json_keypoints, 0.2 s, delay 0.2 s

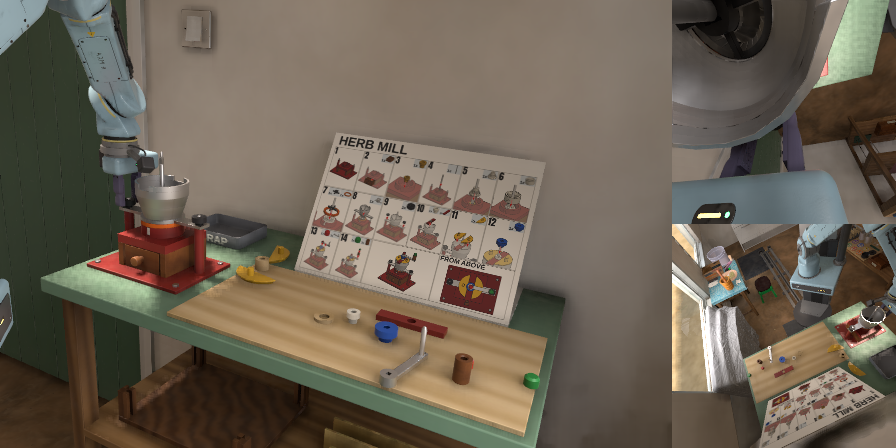R 322 476 123, 0 -1 -100, -71 -70 1, 28. Base. Camera 410 -625 429, 29 91 -30, 96 -28 7
{"arm": {"points": [322.0, 476.8, 242.7, 338.9, 492.5, 122.6, 305.0, 459.1, 122.8]}, "base": [0.0, 0.0, 0.000]}

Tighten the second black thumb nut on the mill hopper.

{"arm": {"points": [318.5, 486.2, 242.5, 328.4, 485.3, 122.5, 308.4, 485.6, 122.5]}, "base": [-0.1, -0.2, 0.000]}
